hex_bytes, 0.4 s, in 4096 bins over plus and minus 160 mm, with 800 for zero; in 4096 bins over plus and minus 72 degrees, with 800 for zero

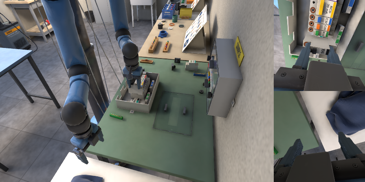R -231 606 338, 0 100 0, -45 0 -89, 94. L -65 607 719, 0 100 0, 96 0 -29, 44. Base. Camera 738, -6 67 74, 100 8 0

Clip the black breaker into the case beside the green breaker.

8008008008008008000008127F6A4B8027F67FDA88800800800
